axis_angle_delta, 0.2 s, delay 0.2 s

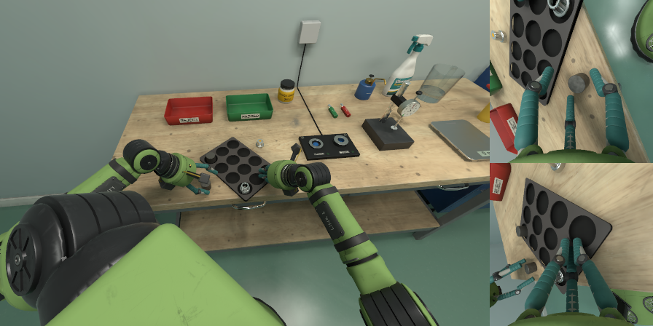R 471 265 920, 18 70 -69, 77 -54 -35, 8. L 324 383 934, 53 -19 -83, -68 -67 -29, 64. Camera 109 48 1467, 50 41 -76, 63 -78 0

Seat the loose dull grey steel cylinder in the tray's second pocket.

right position: 0.0 -0.1 -0.7; rotation: -0.44 0.62 -0.65 1.1; gripper: 0.4
left position: 0.1 0.1 0.0; rotation: -0.33 0.92 0.22 0.1; gripper: 2.8
